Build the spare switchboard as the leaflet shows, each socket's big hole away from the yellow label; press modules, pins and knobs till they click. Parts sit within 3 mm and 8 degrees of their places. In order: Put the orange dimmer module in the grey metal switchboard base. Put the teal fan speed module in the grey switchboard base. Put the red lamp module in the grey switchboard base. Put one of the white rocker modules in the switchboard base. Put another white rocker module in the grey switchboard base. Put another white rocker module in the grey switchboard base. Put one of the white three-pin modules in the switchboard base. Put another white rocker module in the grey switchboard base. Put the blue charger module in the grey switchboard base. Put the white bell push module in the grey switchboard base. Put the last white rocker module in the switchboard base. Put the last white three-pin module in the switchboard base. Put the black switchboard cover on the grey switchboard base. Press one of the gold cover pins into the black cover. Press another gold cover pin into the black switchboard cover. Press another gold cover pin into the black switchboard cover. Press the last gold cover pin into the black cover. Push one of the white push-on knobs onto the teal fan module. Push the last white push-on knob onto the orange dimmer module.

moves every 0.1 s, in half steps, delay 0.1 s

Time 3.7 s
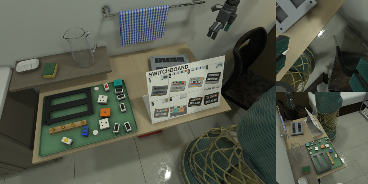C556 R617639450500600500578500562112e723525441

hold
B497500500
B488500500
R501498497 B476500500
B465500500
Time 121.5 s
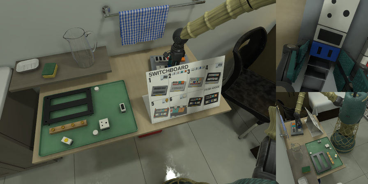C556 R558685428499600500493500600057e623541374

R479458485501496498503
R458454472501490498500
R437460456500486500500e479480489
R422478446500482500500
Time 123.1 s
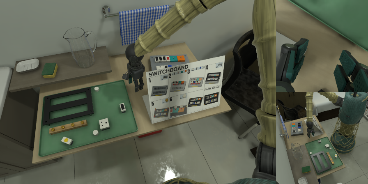C556 R494677383501600501447500585060e576532366

R413500428499480502500
R414500427499480502500
R414500427499480502500
R414498427499480502500e436514481
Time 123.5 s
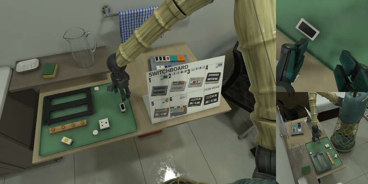C556 R476677367501600500435500576060e559533361

R416498428499480502500e438518480
R416498428499480502500e435516473
R417498426499480502500e432516470
R415496425500480500500e435518469
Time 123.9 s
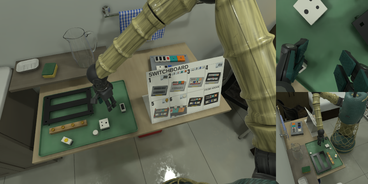C556 R457677351500600500424500565060e544537355

R415496425500480500500
R417496426499480502500
R417496426499478502500
R417494426499480502500
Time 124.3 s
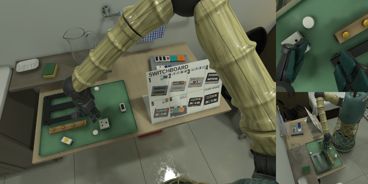C556 R438676334501600500415501553060e529541347

R418496427499480502500e440528465
R423500431499482502500e443532466
R432510440500484500500e448534466
R449518456502488501500e457532474
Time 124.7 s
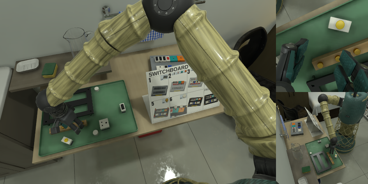C556 R421675318501600500408501539060e516547339

R468520470501492503500e471524483
R485516486
R494510495
hold
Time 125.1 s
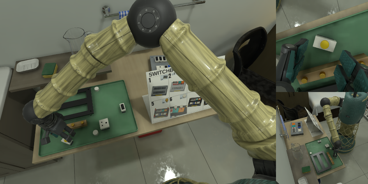C556 R413679311500600500406500533060e509553335

R501502498
hold
hold
R502504501
R502510501
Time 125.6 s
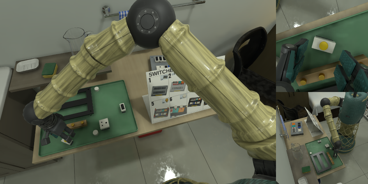C556 R412680311500600500406500533060e508553334

R500522500
R500532500
R500534500
R500528500
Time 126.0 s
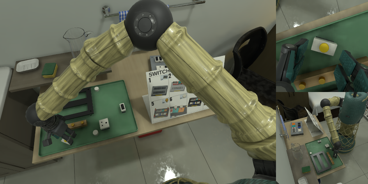C556 R412685311500600500406500533060e507555334

R500518500
R500510500
hold
hold
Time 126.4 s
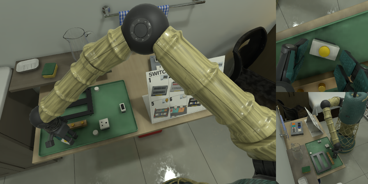C556 R412689311500600500406500533060e505558334

R501500498500500500474
hold
hold
hold
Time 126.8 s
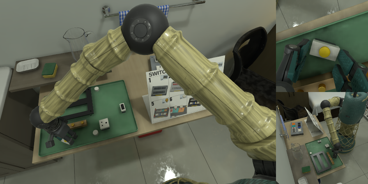C556 R413689311500600500406500533046e505558334

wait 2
R500496500
R500490500
R504478502
R508468506500502500500
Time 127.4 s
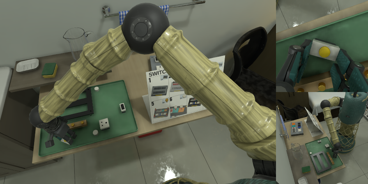C556 R413688311500600500406500533046e506557334

R518460518500504500500
R530460529500508500500
R543462542498512499500
R556468553499514497500e553466536
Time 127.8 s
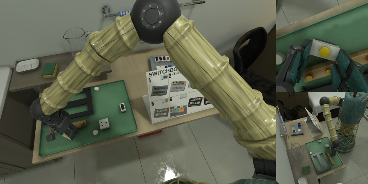C556 R418680316499600500407499537046e511551336

R567482566501516498500e560470542
R575494572500518500500
R579498574500518500500
R579500574501518498500
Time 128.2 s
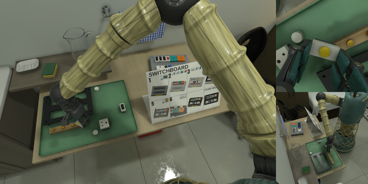C556 R433676331499600500413499549046e524544345

R579500574501520498500
R582500576501520498500e568482539
R582496576500520500500
R582496576498520499500
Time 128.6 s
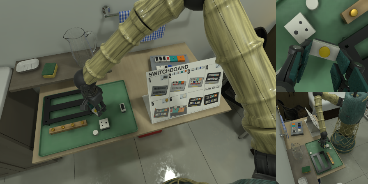C556 R450677348500600500421499561046e538539353

R581494571499518497500
R581492571501518498500
R582490571501520498500e573484524
R582490571501520498500e575488525
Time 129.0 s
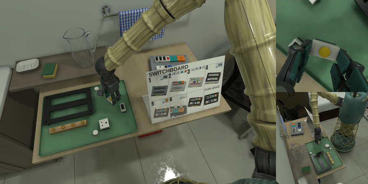C556 R468675364499600500431500572046e554535360

R583490570501518498500e576490523
R584490568501518498500
R585490566501520498500
R586490564501520498500
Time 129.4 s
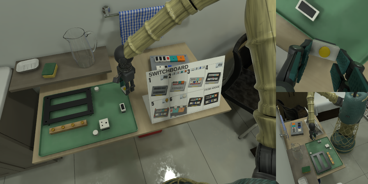C556 R487673379500600500442500581046e572533365

R588490565500520500500e581494512
R589492563500518500500e579498512
R590494562501518498500e577498508
R589492559501520498500e574498504
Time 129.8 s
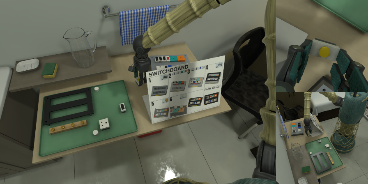C556 R507672394499600499455500589046e590532368

R592492558501520498500e573498502
R593492559501518498500e571500498
R594494557501518498500e569500497
R592494556501520498500e568502494
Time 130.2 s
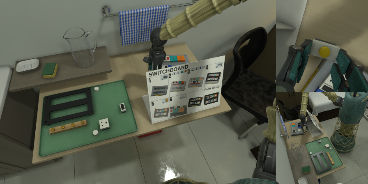C556 R527670407499600499468500595046e607532369

R590494553501520498500e564502494
R590494553501518498500e560504493
R585496548501516498500e551502492
R578500545501516498500e544504493
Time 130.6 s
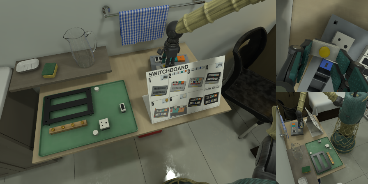C556 R547669419499600499482500598046e622533368

R566506538501514498500e523500494
R554512530501510498500e495490493
R540518523501508498500e486492497
R528522516501506498500e491502504
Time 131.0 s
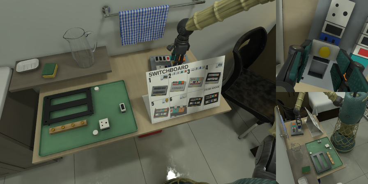C556 R561672427499600499491501600046e628534367

R518524509501504498500e495510509
R510522503e497510510
R503516499
R499510497
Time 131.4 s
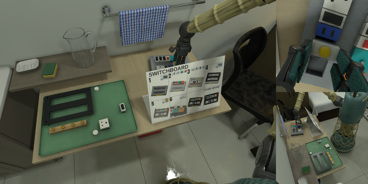C556 R565677429500600500494500600046e627535369

R498506499
R498502499
hold
hold
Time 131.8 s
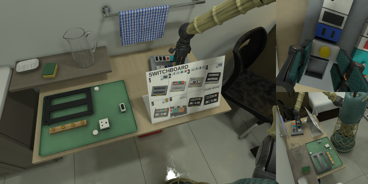C556 R565678429500600500494500600046e627536370

hold
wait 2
R496502498
R495504497
R497506496
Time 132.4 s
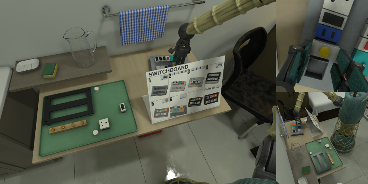C556 R564679428500600500494500600046e626536370

R501508498
R501510498
R498508499
R498508499
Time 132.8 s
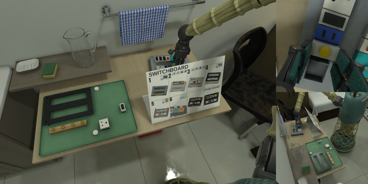C556 R564681428500600500494500600046e625537371

R501508498
R499510497
R499512497
R499514497
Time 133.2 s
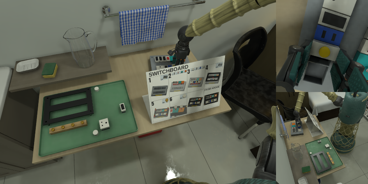C556 R564682428500600500494500600046e625538371

R499512497
R499512497
R499516497
R498518499
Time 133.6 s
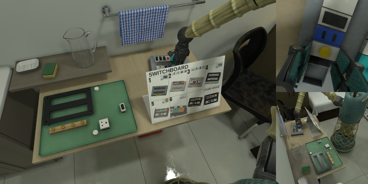C556 R564684428500600500494500600046e624538372

R498520499
R498518499
hold
hold
